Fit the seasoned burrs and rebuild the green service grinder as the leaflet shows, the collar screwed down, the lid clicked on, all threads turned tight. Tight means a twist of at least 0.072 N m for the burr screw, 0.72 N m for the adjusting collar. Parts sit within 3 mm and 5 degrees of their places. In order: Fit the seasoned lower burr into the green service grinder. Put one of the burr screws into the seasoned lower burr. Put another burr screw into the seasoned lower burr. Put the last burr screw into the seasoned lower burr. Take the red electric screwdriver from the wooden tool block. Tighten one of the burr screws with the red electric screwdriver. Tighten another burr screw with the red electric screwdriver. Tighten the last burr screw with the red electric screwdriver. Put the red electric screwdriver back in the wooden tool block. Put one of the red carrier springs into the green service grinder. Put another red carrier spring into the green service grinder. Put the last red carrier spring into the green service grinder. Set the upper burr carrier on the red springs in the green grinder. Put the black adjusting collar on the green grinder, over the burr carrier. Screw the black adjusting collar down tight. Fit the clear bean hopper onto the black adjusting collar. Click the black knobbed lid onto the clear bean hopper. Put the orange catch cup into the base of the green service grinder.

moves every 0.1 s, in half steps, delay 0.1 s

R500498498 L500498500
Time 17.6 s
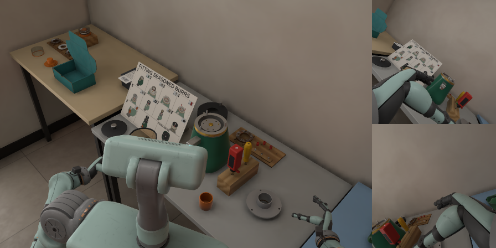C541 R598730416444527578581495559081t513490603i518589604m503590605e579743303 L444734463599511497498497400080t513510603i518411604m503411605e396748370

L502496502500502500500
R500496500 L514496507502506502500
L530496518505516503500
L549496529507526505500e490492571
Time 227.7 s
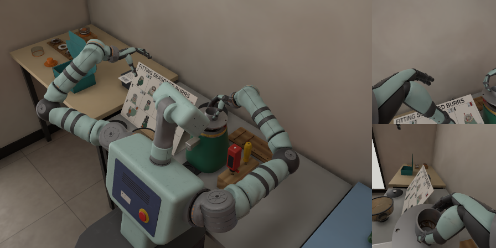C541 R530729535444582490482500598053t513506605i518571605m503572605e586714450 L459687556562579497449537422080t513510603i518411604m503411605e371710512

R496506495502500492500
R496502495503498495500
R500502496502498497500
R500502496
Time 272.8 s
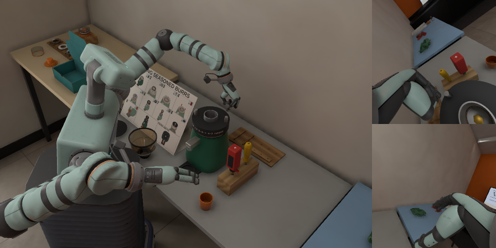C541 R499666390544578544590463476075t513495605i518583606m503584606e397682372 L546723532484599497418489556000t517463567i514459605m505463562e480679595

L495498517477520481500
L496498516476522479500
L497498511481516485500
L497498506490506493500
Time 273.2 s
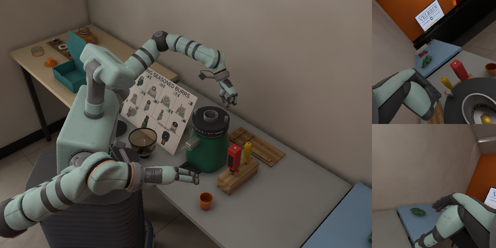C541 R499666390544578544590463476075t513495605i518583606m503584606e397681372 L546723535497598481427511568000t517463567i514460605m505463562e474686605

hold
hold
hold
hold
hold
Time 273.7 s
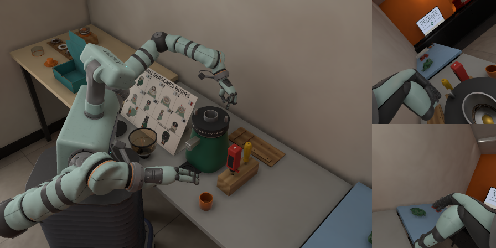C541 R499666390544578544590463476075t513495605i518583606m503584606e397681372 L546723535498598478428514568000t517463567i514460605m505463562e473687607

L497498500
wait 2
L497510500500502500500
L499520501
L499524501
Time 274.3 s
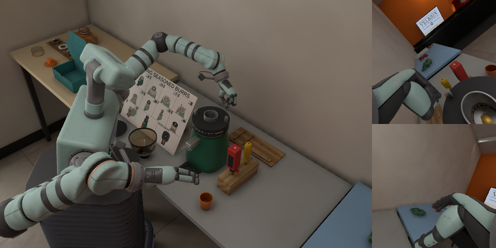C541 R499666390544578544590463476075t513495605i518583606m503584606e397681372 L546725535498598478429514569000t517463567i514460605m505463562e473688607

L499526501
L499524501
L497522500
L497518500
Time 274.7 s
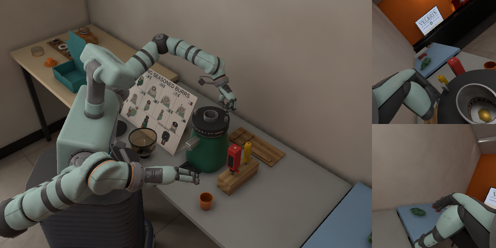C541 R499666390544578544590463476075t513495605i518583606m503584606e397681372 L546731535498598478429514569000t517463567i514460605m505463562e474690607

L497512497
L494506480
L491500461
L483498451
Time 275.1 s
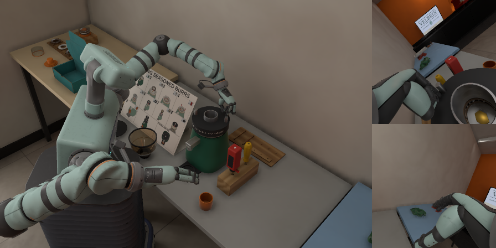C541 R499666390544578544590463476075t513495605i518583606m503584606e397681372 L546734532498598478429514569000t517463567i514460605m505463562e475691607

L475496451
L467496457
L460496464e500482492
L454496473i500498501e496484496
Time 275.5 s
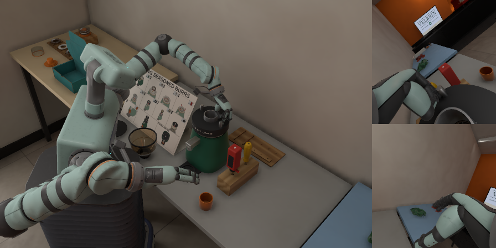C541 R499666390544578544590463476075t513495605i518583606m503584606e397681372 L540734522498598478429514569000t517463567i515461604m505463562e477689604

L451496478e489484503
L449496487
L446498495
L446498507500502503500
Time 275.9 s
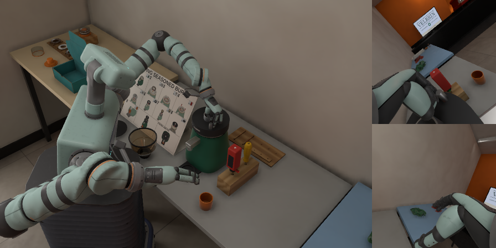C541 R499666390544578544590463476075t513495605i518583606m503584606e397682372 L530734518498598478429514569000t517463567i514458605m505463562e474685605

L449498515
L452498524i500502499
L455496532500500500500
L461496538i500502499
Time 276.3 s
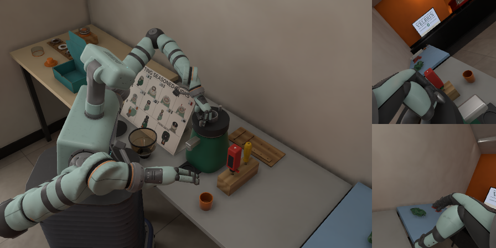C541 R499666390544578545590463476075t513495605i518583606m503584606e397682372 L519734522497598478429514569000t517463567i514456606m505463562e467685610

L468498542i500503499
L477498547i500504499
L484496551i501505499
L494496552
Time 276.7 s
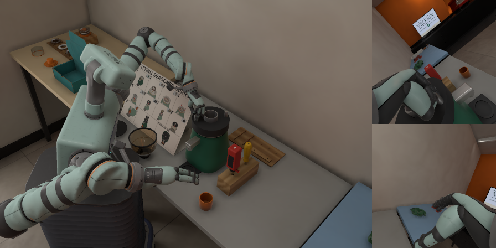C541 R499666390544578545590463476075t513495605i518583606m503584606e397682372 L513734533498597478429514569000t517463567i514456606m505463562e454687618

L502498552i501505498
L511498552i501507498
L519496549
L528496543i501508497
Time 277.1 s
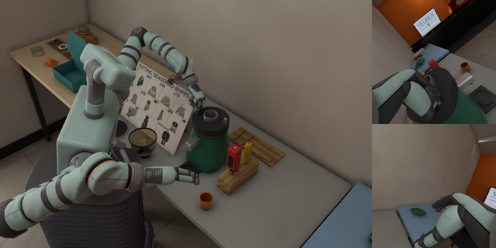C541 R499666390544578544590463476075t513495605i518583606m503584606e397682372 L515734542497597478429514569000t517463567i514458605m505463562e449689620

L535498539i501507498
L540498533
L544498526
L548498516i500503499
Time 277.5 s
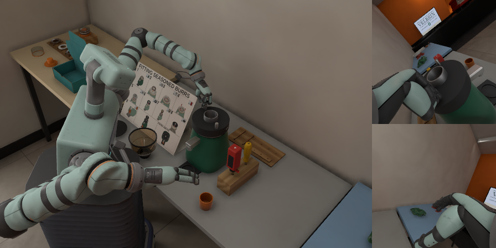C541 R499666390544578544590463476075t513495605i518583606m503584606e397682372 L523734550497597478429514569000t517463567i515463603m505463562e450689620

L550498506i499500500e539492482
L549498495e543496481
L548496488i499499500e545500479
L545498479i499498501
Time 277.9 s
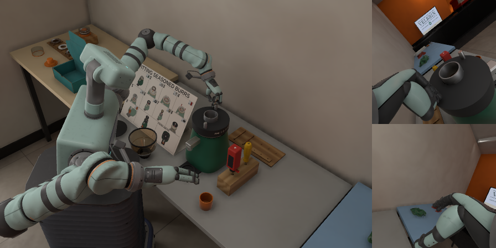C541 R499666390544578544590463476075t513495605i518583606m503584606e397681372 L534734550497597478429513569000t517463567i515464603m505463562e458689617

L539496474
L522498483i499497501
Li499497501
Li499499500
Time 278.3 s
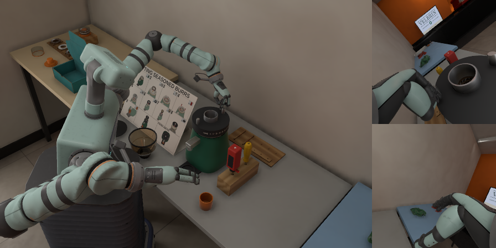C541 R499666390544578544590463476075t513495605i518583606m503584606e397681372 L541734546497598478429513569000t517463567i515463604m505463562e466689612

hold
L500496497i499499501
L510496481i500499501
L519496466
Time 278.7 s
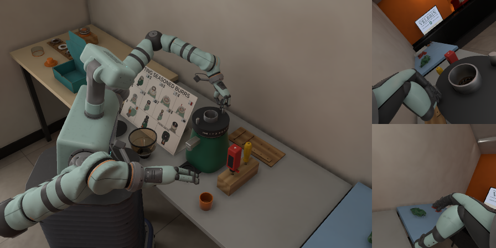C541 R499666391544578544590463476075t513495605i518583606m503584606e397681372 L542734544497598478429514569000t517463567i515464603m505463562e468689611

L520498453i499496501
L513498449i499495502
L505498449i499494502
L496498449i499494502e522484474
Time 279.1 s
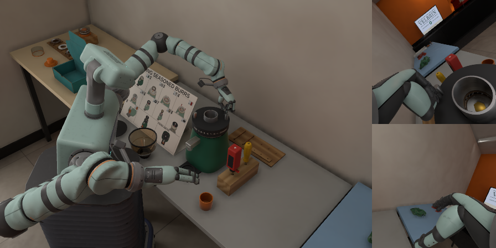C541 R499666390544578544590463476075t513495605i518583606m503584606e397681372 L546734534497598478429513569000t517463567i515462604m505463562e474688606

L485498452i499496501e515482478
L476496452i499496501
L468496455
L461496463
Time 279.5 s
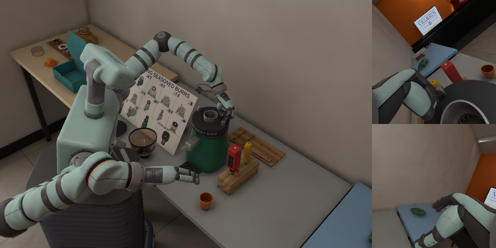C541 R499666390544578544590463476075t513495605i518583606m503584606e397681372 L542734525497598478429514569000t517463567i515461604m505463562e476685603

L456496471
L453496477i499495501
L450498485
L448498494i499495501
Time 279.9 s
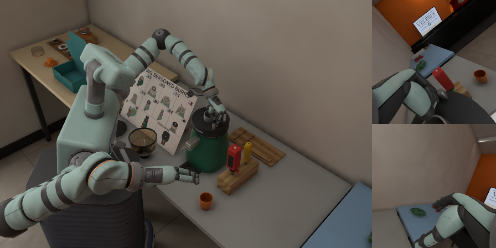C541 R499666390544578544590463476075t513495605i518583606m503584606e397681372 L533734519498598478429514569000t517463567i514459605m505463562e475682602

L445496502
L445496511
L451498522
L455498529
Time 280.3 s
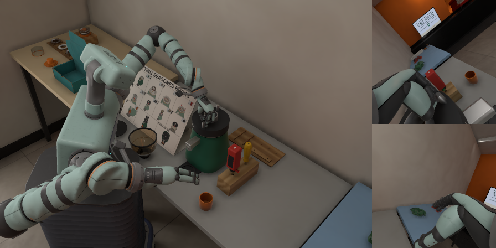C541 R499666390544578544590463476075t513495605i518583606m503584606e397681372 L522734520498598478429514569000t517463567i514457605m505463562e469680606

L460498536i500499500
L467498543
L474498547
L483498550i500500499
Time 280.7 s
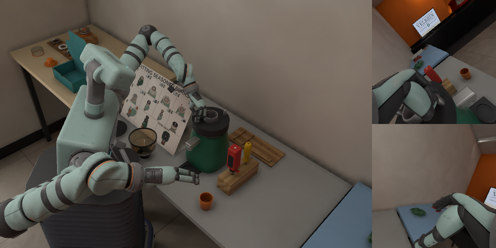C541 R499666390544578545590463476075t513495605i518583606m503584606e397681372 L515734528498597478429514569000t517463567i514457605m505463562e460683613

L493498551
L500498552i500501500
L508496552
L517496549i500501499
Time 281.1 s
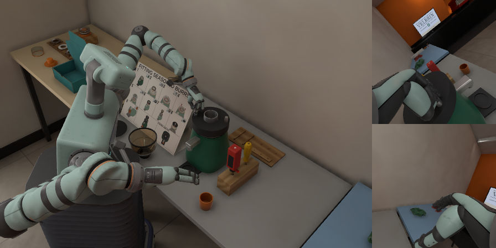C541 R499666390544578545590463476075t513495605i518583606m503584606e397681372 L514734539497597478429514569000t517463567i514457605m505463562e450686619

L526498545i500503499
L533498540i500502499
L539498532i501506498
L543498525e524492490
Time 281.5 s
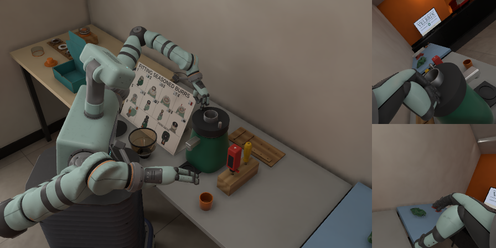C541 R499666390544578544590463476075t513495605i518583606m503584606e397681372 L520734548497597478429514569000t517463567i514457605m505463562e448688620

L547498517i501506497
L550496512i501504498
L550498503i500502499
L549500495
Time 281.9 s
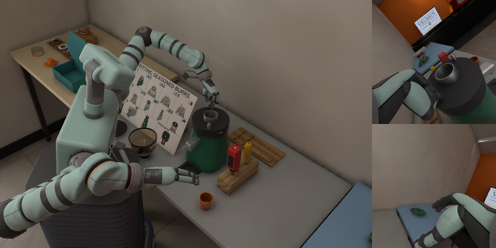C541 R499666390544578544590463476075t513495605i518583606m503584606e397681372 L532733550497598478429513570000t517463567i515463603m505463562e457686616

L546500484
L542498474
L536498465
L529498464e539492471
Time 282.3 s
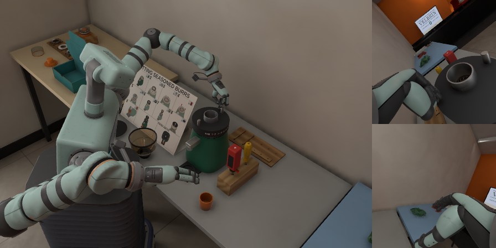C541 R499666391544578544590463476075t513495605i518583606m503584606e397681372 L541734546497597478429513569000t517463567i515465602m505463562e464686612

L517498477
L504496490i499497502
hold
hold
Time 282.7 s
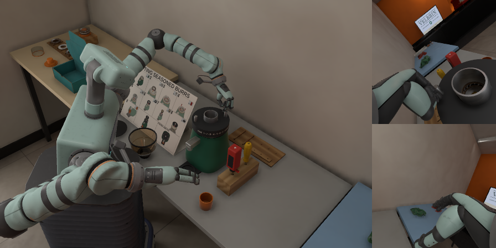C541 R499666390544578544590463476075t513495605i518583606m503584606e397681372 L544734542497598478429514569000t517463567i515463603m505463562e469685608

Li499496501
L499496496
L501496493
L501498490500498500500i500498501
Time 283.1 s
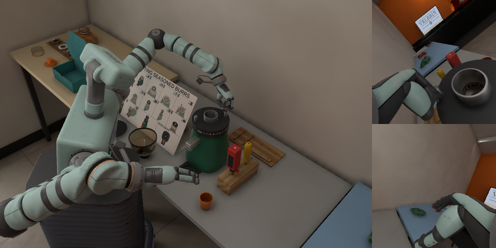C541 R499666390544578544590463476075t513495605i518583606m503584606e397681372 L544734541497598478429514569000t517463567i515462604m505463562e470685608

L503498489
L503496489
L503498489i499496501
L501498487
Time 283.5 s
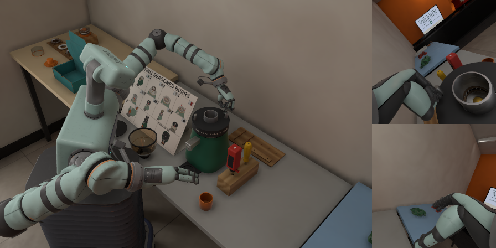C541 R499666390544578544590463476075t513495605i518583606m503584606e397681372 L545734539497598478429514569000t517463567i515462604m505463562e471684607

L500498489
L500496489
L500496489i499493502
L500496489
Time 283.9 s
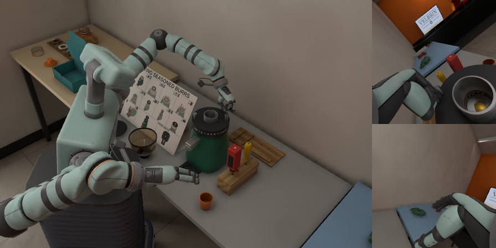C541 R499666391544578544590463476075t513495605i518583606m503584606e397681372 L546734536497598478429513569000t517463567i515462604m505463562e473684605

L498498487i498492502
L498498487i499494502
L498498487
L497498486i499494502
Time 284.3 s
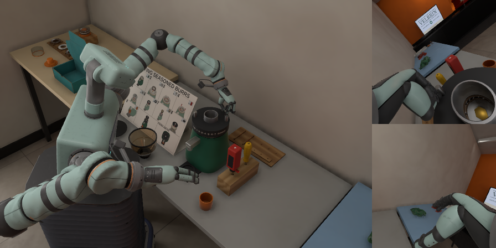C541 R499666391544578544590463476075t513495605i518583606m503584606e397681372 L546734535497598478429514569000t517463567i515462604m505463562e473684605

L497498483i498492502
L497498486
L497498489
L494496486i498493502
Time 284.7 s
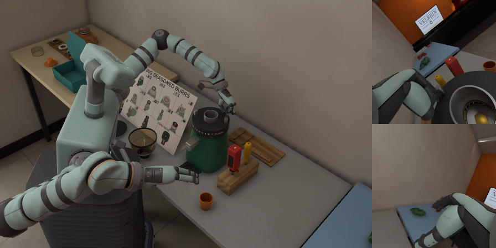C541 R499666391544578544590463476075t513495605i518583606m503584606e397681372 L546734532497598478429514569000t517463567i515461604m505463562e474683604

L494496483
L493498482
L493498482
L493498482i498492502
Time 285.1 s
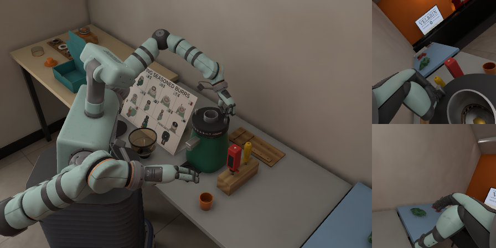C541 R499666391544578544590463476075t513495605i518583606m503584606e397681372 L545734530498597478428514568000t517463567i515461604m505463562e475682603

L491498480
L491498480i498491502
L497496494
hold
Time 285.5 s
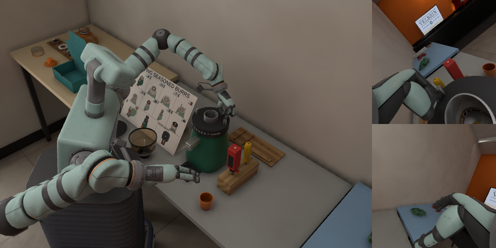C541 R499666391544578544590463476075t513495605i518583606m503584606e397681372 L544734529497597478428514569000t517463567i515461604m505463562e475682602

L499496496i498491502
Li498491502
hold
hold
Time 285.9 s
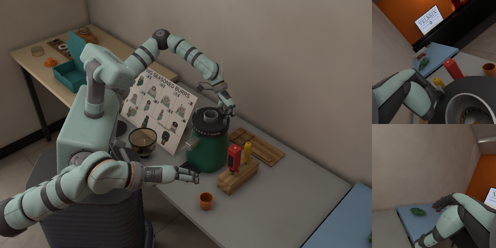C541 R499666391544578544590463476075t513495605i518583606m503584606e397681372 L545734529497598478429514569000t517463567i514460605m505463562e475682602

L498498490
L498498484
L494498480501502499500
L491498478
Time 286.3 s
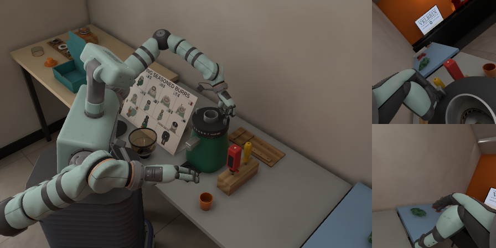C541 R499666391544578544590463476075t513495605i518583606m503584606e397681372 L545734529498598478429514569000t517463567i515461604m505463562e476682602

L488498475500500500500
L488498475i498489503
L490498479
Li498488503
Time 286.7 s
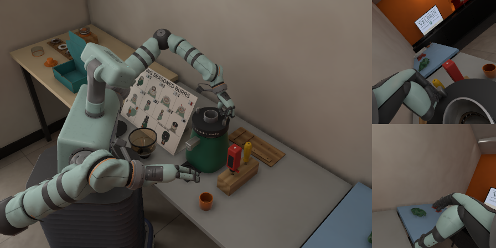C541 R499666392544578544590463477075t513495605i518583606m503584606e397681372 L544734527498598478429514569000t517463567i515462604m505463562e476681601

L490498482i498487503
hold
L491498483
L494496492i498487503
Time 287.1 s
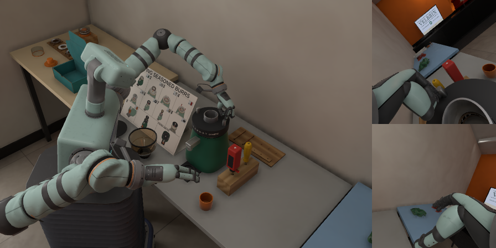C541 R499666391544578544590463476075t513495605i518583606m503584606e397681372 L544734527498598478429514569000t517463567i515461604m505463562e476681601

L497496500
L500496508499502501500
L503494514
L505478515i500498500
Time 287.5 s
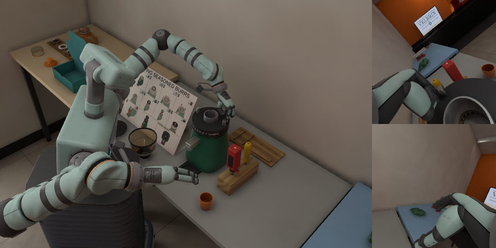C541 R499666390544578544590463476075t513495605i518583606m503584606e397681372 L544733528497598478429514569000t517463567i513452607m505463562e476682602

L502460513i501506499
L499452510501498499500i501508498
L497456509
L496472504
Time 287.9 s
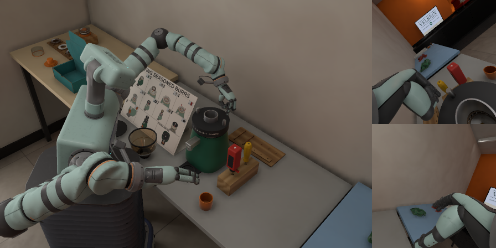C541 R499666390544578544590463476075t513495605i518583606m503584606e397681372 L545726531498598478429514569000t517463567i514457605m505463562e474681603

Li500502499
hold
hold
L499498501i500501500
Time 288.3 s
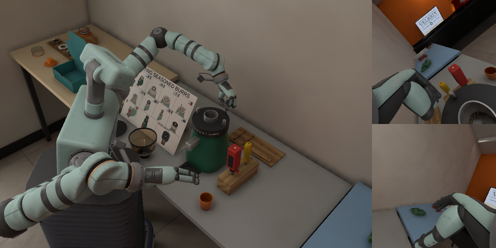C541 R499666390544578544590463476075t513495605i518583606m503584606e397681372 L545724531498598479429513569000t517463567i515460604m505463562e473680603

hold
Li500501500 B499499504
Li500499500 B496497516
B492494532
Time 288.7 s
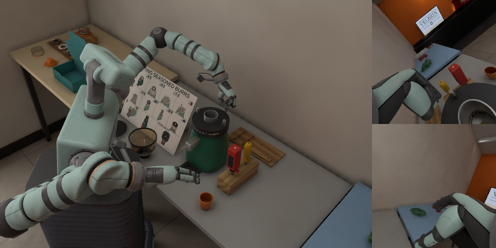C541 R500666391543578545590463477075t513495605i518583606m503584606e397681372 L544724532498598479428513568000t517463567i515461604m505463562e473680603

B488492546
Li500499501 B485490557
B483488565
B482487568
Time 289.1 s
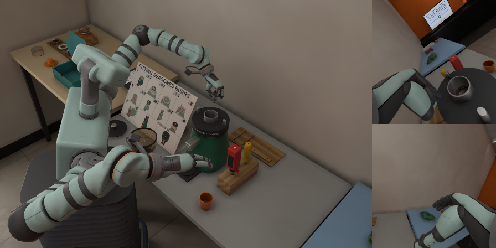C541 R508666403536578551593463491075t513495605i518583606m503584606e408681369 L531724549501598478419514557000t517463567i515461604m505463562e453680608

B483487565
B485489558
B488491548
B491494534
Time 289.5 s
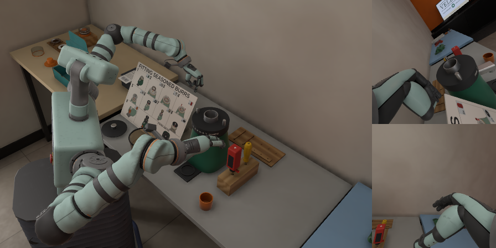C541 R516666419526578557593463509075t513495605i518583606m503584606e426681367 L511723567505598479409514540000t517463567i515460604m505463562e422680610

B495497518
hold
hold
hold
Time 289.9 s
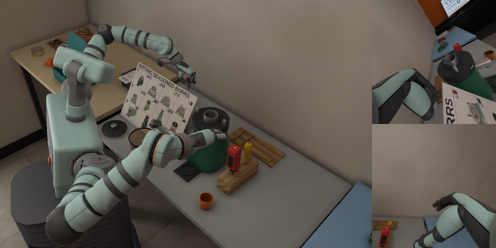C541 R518666424523578558592463513075t513495605i518583606m503584606e432681367 L506724571506598479408514536000t517463567i515460604m505463562e412681610

hold
hold
E497501
E480506
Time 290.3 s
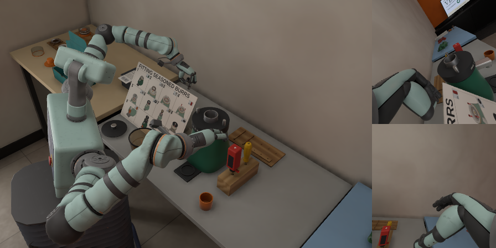C541 R518666424523578558592463513075t513495605i518583606m503584606e431681367 L506724571506598479408514536000t517463567i515460604m505463562e412680610

E450516
E416527
E388536
E372542
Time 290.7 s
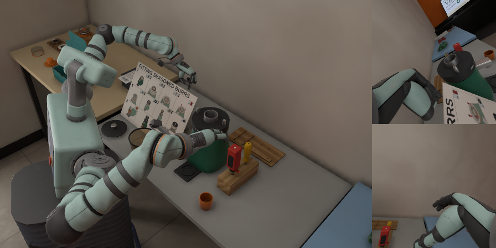C541 R518666424523578558592463513075t513495605i518583606m503584606e431681367 L506724571506598479408513536000t517463567i515460604m505463562e412680610

E373542
E389537
E419526
hold
